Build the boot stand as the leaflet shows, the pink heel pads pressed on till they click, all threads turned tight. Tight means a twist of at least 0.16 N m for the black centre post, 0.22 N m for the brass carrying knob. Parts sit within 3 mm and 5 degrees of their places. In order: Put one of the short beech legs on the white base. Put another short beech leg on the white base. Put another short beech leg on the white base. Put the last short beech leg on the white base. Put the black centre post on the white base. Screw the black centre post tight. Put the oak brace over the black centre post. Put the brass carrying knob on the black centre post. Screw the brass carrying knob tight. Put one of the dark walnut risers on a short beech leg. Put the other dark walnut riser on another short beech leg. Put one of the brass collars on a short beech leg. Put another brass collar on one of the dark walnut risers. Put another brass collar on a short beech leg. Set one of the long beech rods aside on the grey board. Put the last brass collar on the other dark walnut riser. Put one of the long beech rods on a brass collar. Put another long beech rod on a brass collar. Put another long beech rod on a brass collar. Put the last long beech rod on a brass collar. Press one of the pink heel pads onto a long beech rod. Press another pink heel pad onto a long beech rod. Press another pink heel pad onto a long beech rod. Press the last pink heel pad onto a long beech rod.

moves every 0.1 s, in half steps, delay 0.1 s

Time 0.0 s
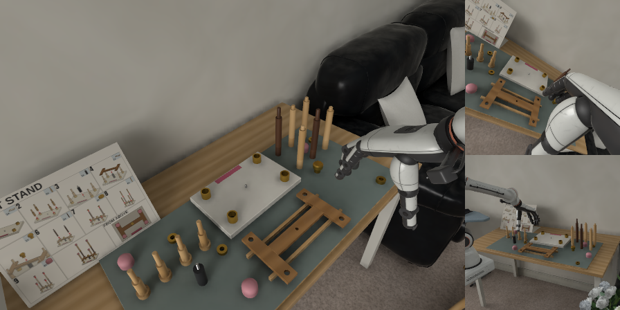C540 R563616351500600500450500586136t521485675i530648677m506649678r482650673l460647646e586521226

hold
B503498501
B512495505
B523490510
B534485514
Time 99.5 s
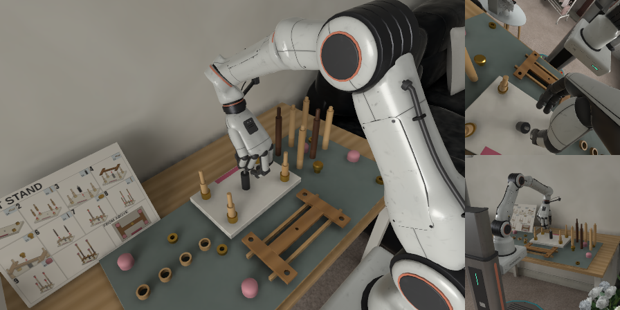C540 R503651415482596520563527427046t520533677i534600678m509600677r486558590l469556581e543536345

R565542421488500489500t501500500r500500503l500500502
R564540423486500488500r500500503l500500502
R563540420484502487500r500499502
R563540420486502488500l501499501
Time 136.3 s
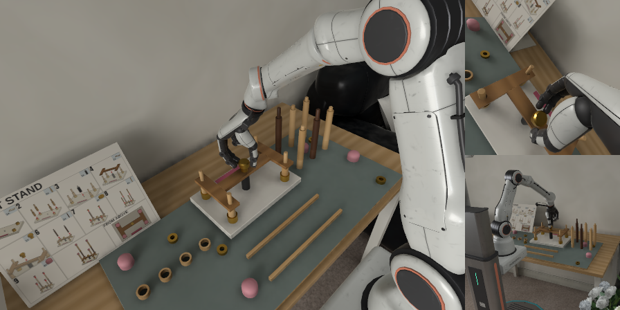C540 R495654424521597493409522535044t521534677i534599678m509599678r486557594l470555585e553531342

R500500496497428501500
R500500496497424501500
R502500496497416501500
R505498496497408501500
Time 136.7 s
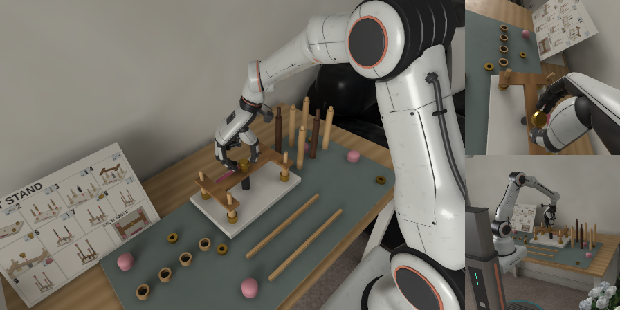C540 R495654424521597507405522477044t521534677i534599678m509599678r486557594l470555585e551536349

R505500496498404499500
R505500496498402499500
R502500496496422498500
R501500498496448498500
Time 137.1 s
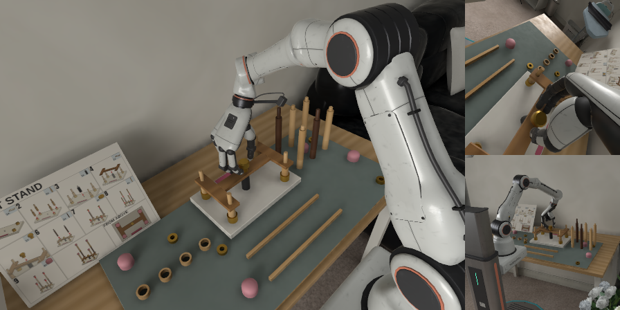C540 R495654424511597520442523422044t521534677i534599678m509599678r486557594l470555585e546542356

R503500499497474496500
hold
R501498498
hold
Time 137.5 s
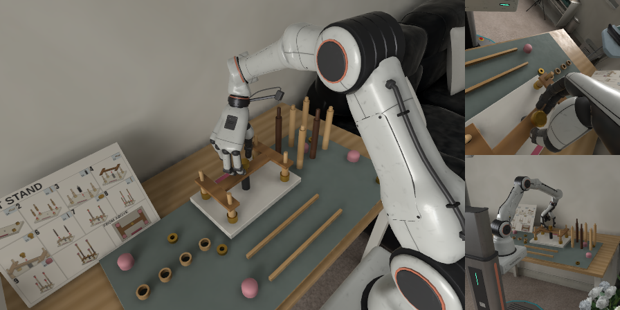C540 R495654424510597520452523415044t521534677i534599678m509599678r486557594l470555585e544544357

Rt500502500i499498500m500498500
R501498498500502500500t500505500i499495500m500495500
Rt500505500
R503498499500502500500t500505500i500495500m500495500
R503498499500504500500t500499500i500495500m500495500
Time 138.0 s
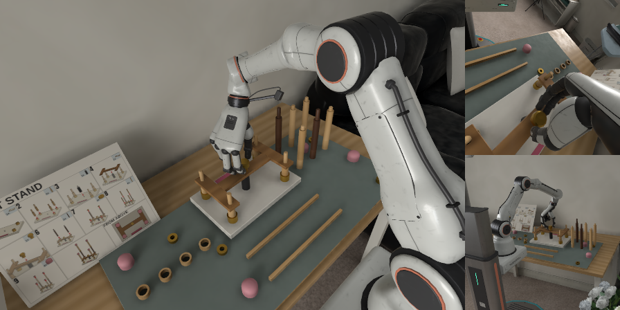C540 R495654424511597520451523416036t521538677i533594678m509594678r486557594l470555585e544544357

Ri501500500m500495500
R501500498500502500500t501506499i500499499m500499499r500501499l500500499
R500498500500504500500t501512498i499496499m500497498r500500496l501501497
R502498501500508500500t501514497i499494499m500495498l501501496
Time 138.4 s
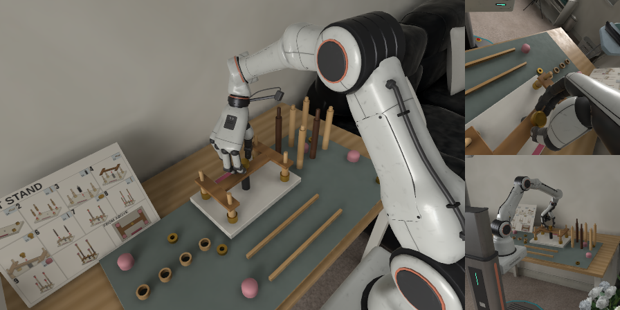C540 R495654424511597519449523417033t521538677i534592678m509592678r486557594l470555584e544544357

R501498498500524500500t501510498i499495499m500495498r500500496l501501496
R500498500502544501500t501510498i499494499r500500496l501501496
R499500502502568501500t501511497m500494498r500500496
R499498502502588501500t502513497i499493498m500493498r500501496l500501497
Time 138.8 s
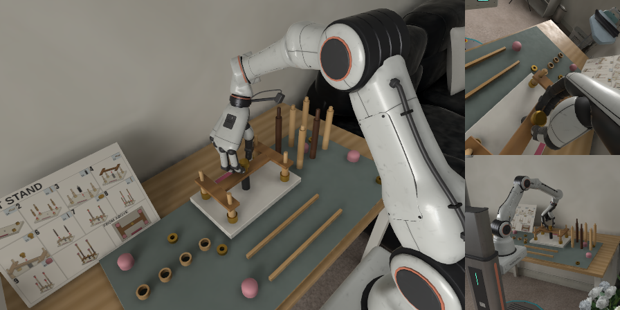C540 R495654424516597516430523433032t521539677i534592678m509592677r486557588l470557579e547541355

R501498503501594503500t502515497i499493498r500501496l500500497
R501498503501594503500m499493498r500501496l500501497
R504498502502588501500t502515496r499501496l500501497
R502498501504580502500r499501497l500501497
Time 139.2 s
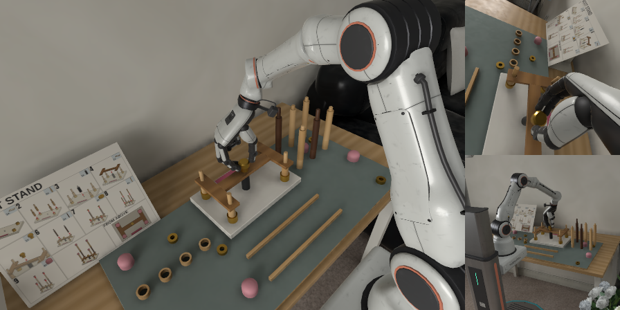C540 R495654424523597502404523486031t521540677i534592678m509592678r487558584l470558575e551536349

R502498501504574502500
R504498500504570500500r500502498l500501499
R503498499503560499500
R503498499503556499500
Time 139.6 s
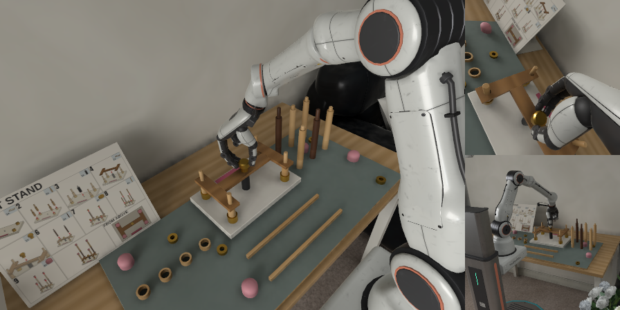C540 R495654425520598490412522541031t521540676i534592678m508592678r486559580l469559573e553531342

R503498499503554499500t502514497i499492498r499502499
R503498499503552499500
R503498499501552498500
R504500497501550498500
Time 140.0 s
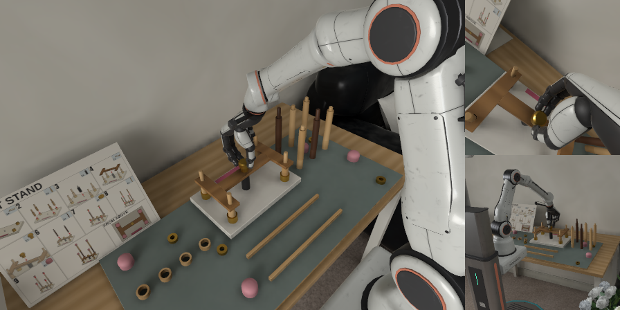C540 R495654425513598482440522577031t521540676i534592678m508592678r485561579l469560572e554528336

R504500497501550498500
R504498497501552498500
R504500497501554498500
R504500497501554498500
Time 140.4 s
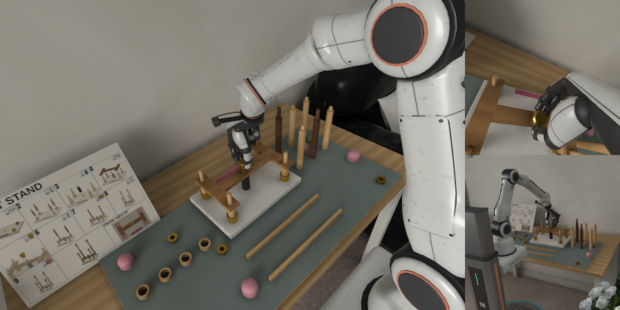C540 R495654425505598479470522593031t521540676i534592678m508592678r485561579l469560572e553528335

R504498497499556497500
R505500496499566497500
R505500496499576497500
R505500496499584497500
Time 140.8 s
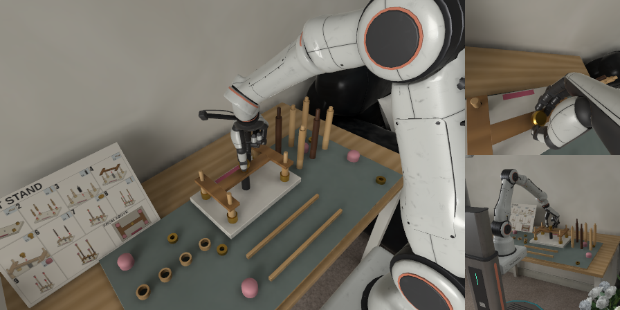C540 R495654425495597478513523596031t521540676i534592678m508592678r485561579l469560572e550528334

R506500494499594497500
R504500493499602497500
R504500493497604496500
R502500492496604498500
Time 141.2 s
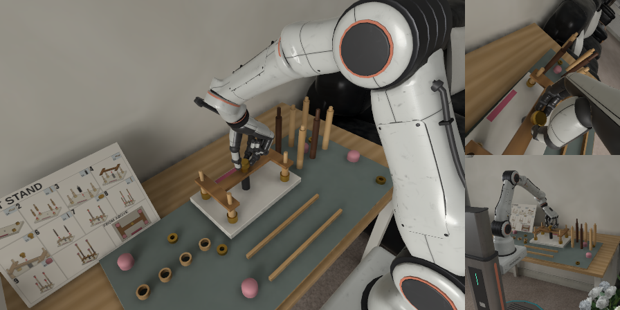C540 R495654424481597486573523564031t521540676i534592678m508592678r485561579l469560572e544532338

R501500494497604501500
R501500494497604501500
R499500493496604500500
R499500493496602500500
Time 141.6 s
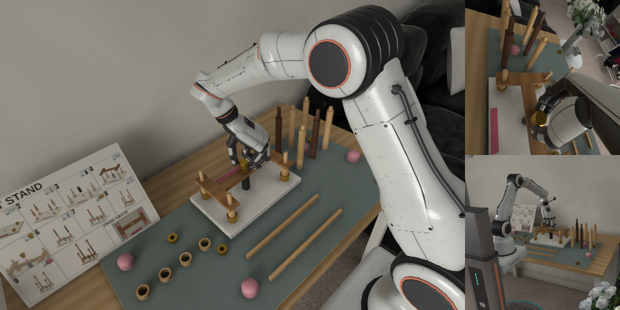C540 R496654424477597506596523482031t521540677i534592678m508592678r485561579l469560572e536541349

R498500495497604501500
R497500494499604502500
R496500495498606504500
R497500496498592504500
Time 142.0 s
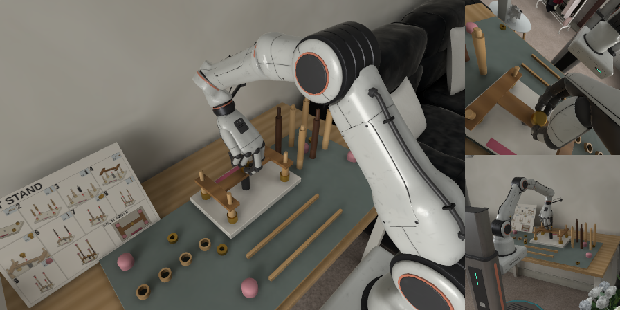C540 R495654424488597520554523419031t521540677i534592678m508592678r485561579l469560572e536547356

R499500497498564504500
R499500497498538504500
R501498498499516502500i498491497m500495498
hold
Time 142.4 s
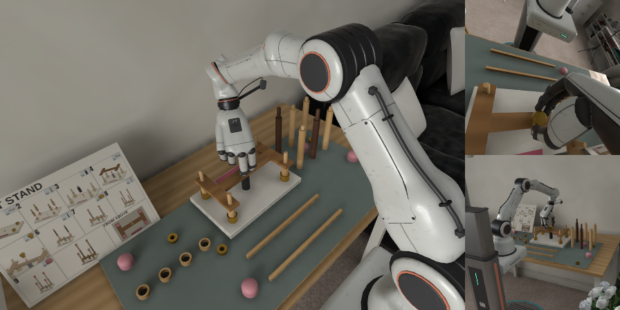C540 R495654424497597522516523404031t521540677i534592678m508591678r485561579l469560572e538547358

hold
R501498498501498503500t501508498i499495499m500497499
R501498498501494503500t500501500i500499500m500499500
R501498498500486500500t500499500i500501500m500501500
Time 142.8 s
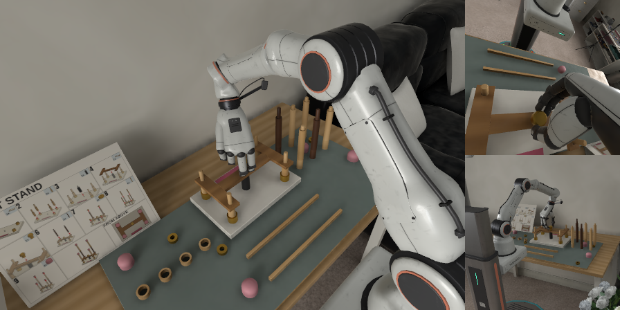C540 R495654424496597523515523404031t521540677i534592678m508592678r485561579l469560572e539547358

R503500499500474500500t500499500i500502500m500502500
R504500500500452500500t500498500i500502500m500503500
R504498500500430500500t500498500i500502500m500503500
R504498500501410498500t500495500i500505500m500505500r500499502l500499502
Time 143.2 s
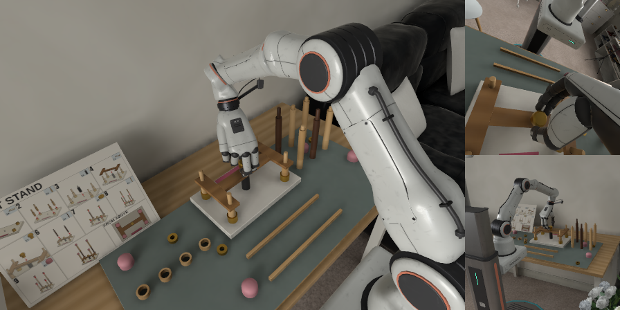C540 R495654424489597520542523412036t521537677i534595678m508594678r485561579l469560572e537547356

R505498503501398498500t500497500r500497509l501497507
R505498503501392498500r500498506l501498505
R504498505503390499500m501501500r501496506l501498507
R503498504503390499500r501498505l501499506
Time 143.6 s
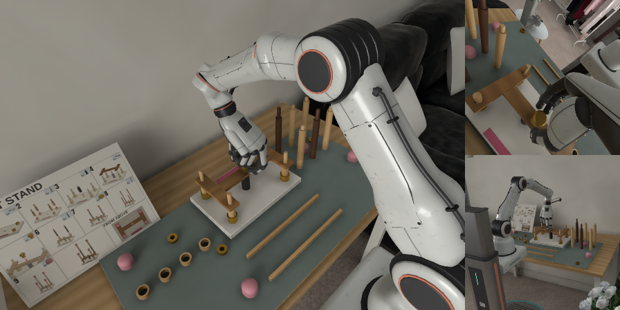C540 R495654424477597507591524467044t521534677i534599678m508599678r486558586l469557578e537541349

R503498504502392496500r500498504l501498504
R500496504504390497500r500500503l500500502
R498496504503392499500r500501502l500500501
R498496504503390499500r500501502
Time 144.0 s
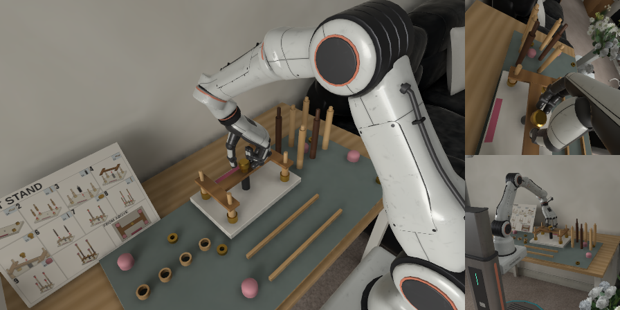C540 R495654424478597491590524537044t521534677i534599678m509599678r486556591l470555583e540535342

R498498504502392501500r500501502
R497498501502402501500
R498496499504412502500
R498496499503424504500
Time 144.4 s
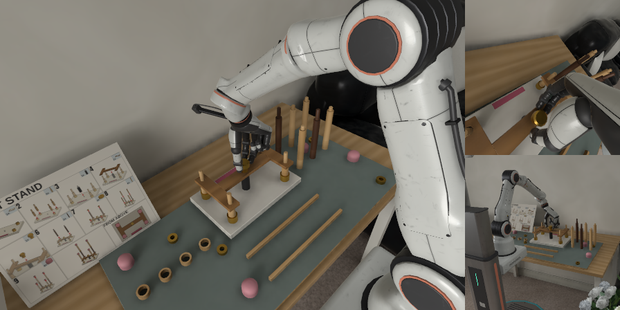C540 R495654424493597478535524591044t521534677i534599678m509599678r486557593l469556584e547530336

R500496500503434504500
R500496500503444504500
R500496500501448503500
R500498500501448503500
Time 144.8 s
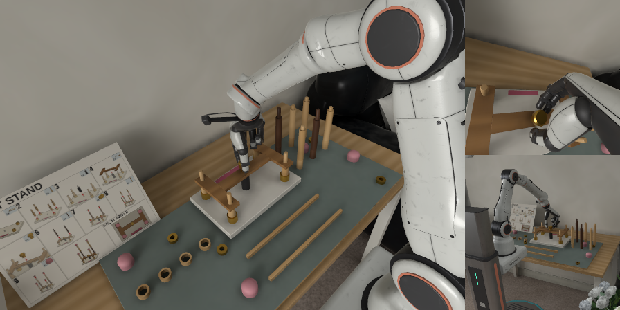C540 R495654424505597478479522595044t521534677i534599678m509599678r486557594l469556584e552528335

R498498499501448503500
R501498498501450503500
R499498497499450502500
R499498497499452502500
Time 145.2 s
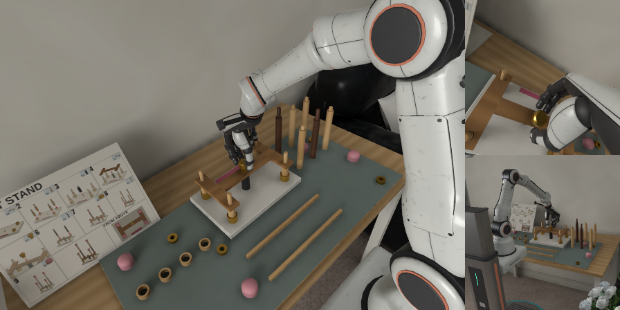C540 R495654424513598482447522582044t521534677i534599678m509599678r486557594l469556584e553528336

R498498499499448502500
R501498498498446504500
R501498498498444504500
R500498496499442502500
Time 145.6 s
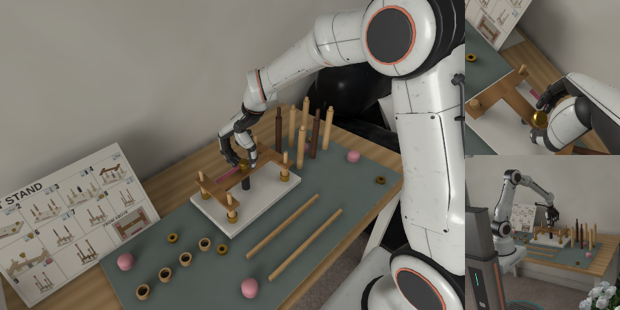C540 R495654424520597489417522551044t521534677i534599678m509599678r486557594l469556584e553530340

R500500496499436502500
R500500496497428501500
R502500496497422501500
R502498496497416501500
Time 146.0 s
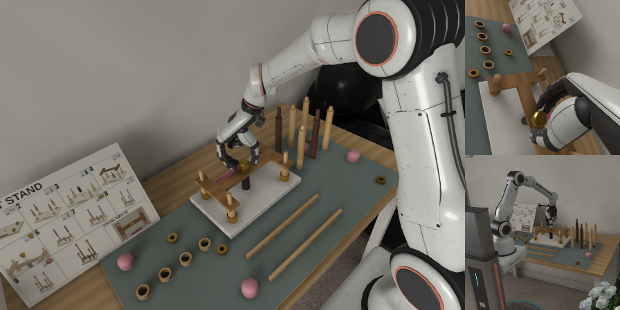C540 R495654424523597501403523502044t521534677i534599678m509599678r486557594l469556584e552534347

R503498495497408501500
R503500495498402499500
R505500496496402498500
R504500497496420498500
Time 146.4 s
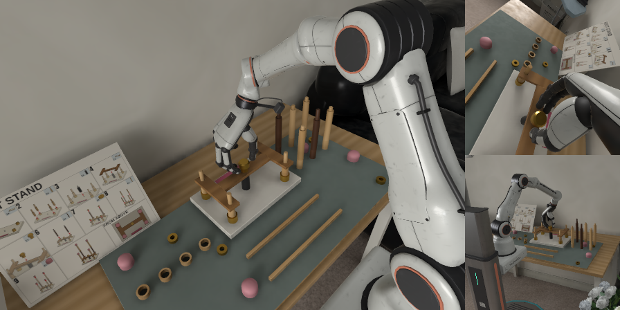C540 R495654424518597515420523445044t521534677i534599678m509599678r486557594l469556584e548539353

R503500499496450498500
R502500496496476498500
R501500498
R501498498499500497500
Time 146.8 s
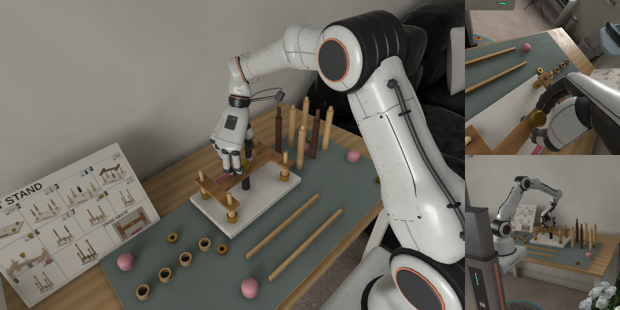C540 R495654424510597520451522416044t521534677i534599678m509599678r486557594l469556584e544544357

hold
Rt500503500i500498500m500498500
R502498501500502500500t500506500i500495500m500495500
hold
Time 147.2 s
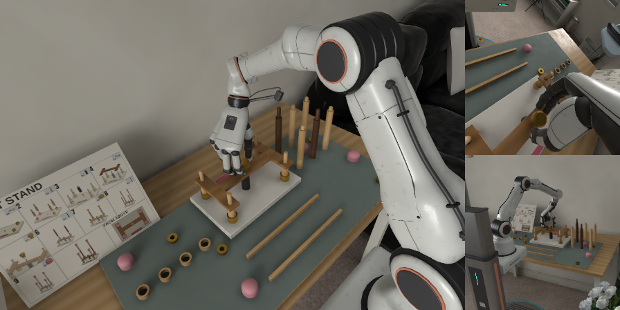C540 R495654424511597520451523416042t521535677i534598678m509598678r486557594l469556584e544544357

R501500498500502500500t500505500i500495500m500495500
R501500498500504500500t500501500i500495500m500495500
Ri500495500m499500500
R503498499500502500500t500504499i499499500m500499500
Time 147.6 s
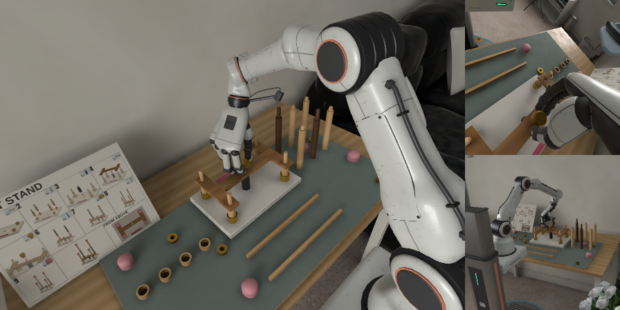C540 R495654424512597519449523417033t521538677i534592678m509593678r486557594l469556584e544544357

R503498499500504500500t501511498i499497499m500497499r499500498l501500498
R501500498500508500500t501513497i499496498m500494498r500500496l501501496
R500500500502524501500i499495498r500500496
R500498500502544501500t502513497i499494499m500493498r500500496l501501496
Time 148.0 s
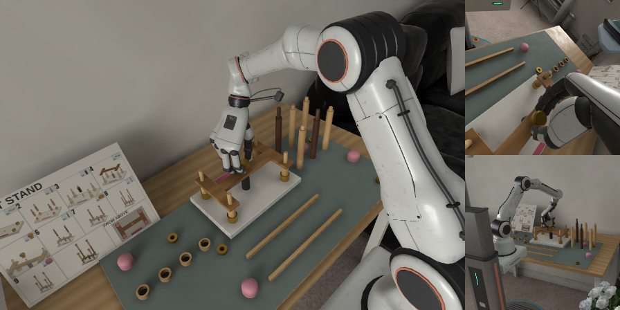C540 R495654424513597519444523420032t521540677i534592678m509593678r486557591l470556581e545543356

R500498500500570500500t502514497i499493499r500500496l501501497
R499498502499592502500t502516496i499492498m500492497r500500496l501501497
R501498503501596503500m499492497r500501496l500501497
R501498503504594502500r500501496l500501497
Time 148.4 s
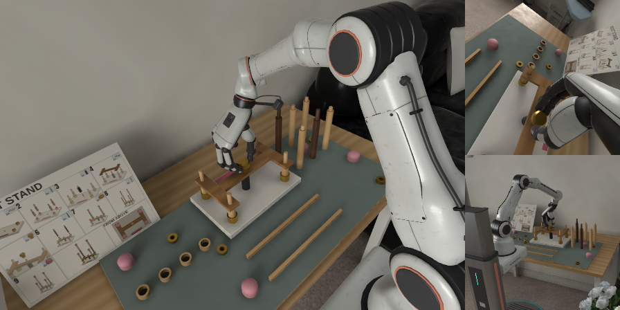C540 R495654424521597508410523463031t521540677i534592678m509592678r486557586l470558577e550537351

R502498501504588502500r499501496l500501497
R504498502504578502500
R504498502504572502500r499501497l500501498
R503498499503566499500
